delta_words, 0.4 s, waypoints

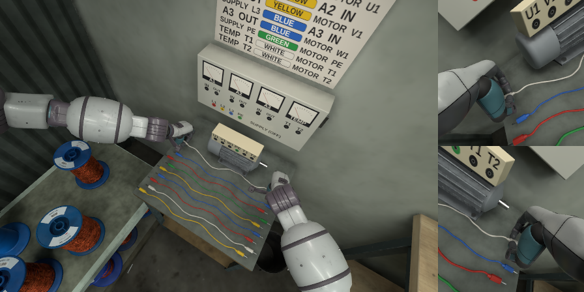R 285 841 311, 1 100 -1, 48 0 88, 0, tips 24 44 132, 28 70 134, 9 56 79. L -92 845 535, 2 100 1, -55 1 -83, 0, tips 24 -45 133, 27 -71 135, 9 -55 79. Base. Camera 879, 7 85 53, 100 -8 0

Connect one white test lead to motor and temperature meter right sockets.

R left 47 up 99 near 36 tipnear 7 ccw 26 tipright 5 open 1t501504498i501496498m500500500 L right 46 up 62 near 76 tipaway 4 cw 24 tipright 11t501495498i501504498m500500500 B500500500
